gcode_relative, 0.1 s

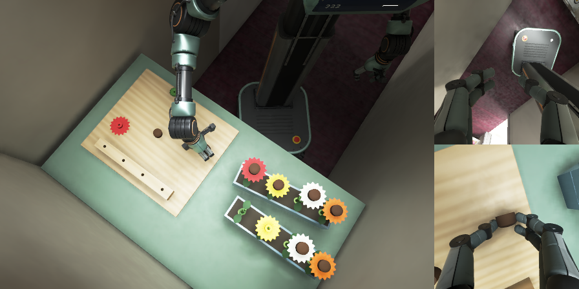R 348 -400 45, 5 23 -97, 81 56 17, 27, tips 0 -22 146, 12 22 147, -12 21 146. L 54 254 12, 0 3 -100, 1 -100 -3, 39, tips 0 29 145, 12 -28 147, -12 -28 147. Base. Camera 626 -365 1168, -25 1 -97, 2 100 1

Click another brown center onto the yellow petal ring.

T1 G91 G1 X-0.7 Y1.5 Z1.2 A-3.4 B-2.2 C-0.4 S11.5
T2 G91 G1 X0.0 Y0.0 Z0.0 A0.0 B0.0 C0.0 S39.7
